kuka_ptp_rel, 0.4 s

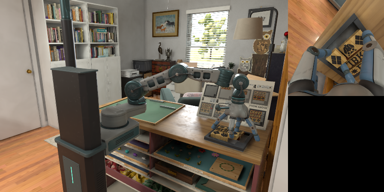R joints 10 66 59 44 -1 77 -71, 351 -544 59, 0 0 -100, 100 -8 0, 46, tips 0 -31 157, 105 0 152, 0 33 157, -105 0 152. Torso joints 594. Base. Camera -655 -725 500, 78 57 -26, 59 -81 -1

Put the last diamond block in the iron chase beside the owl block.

PTP_REL {A1 -0.85, A2 0.92, A3 0.69, A4 0.95, A5 0.03, A6 -1.62, A7 -0.09}
GRIP(30.9)
SET_thumb({thumb_x 0.0, thumb_y -1.3, thumb_z 0.6})
SET_index({index_x 3.4, index_y 0.0, index_z -1.8})
SET_middle({middle_x 0.0, middle_y 1.0, middle_z 0.6})
SET_ring({ring_x -3.9, ring_y 0.0, ring_z -2.3})
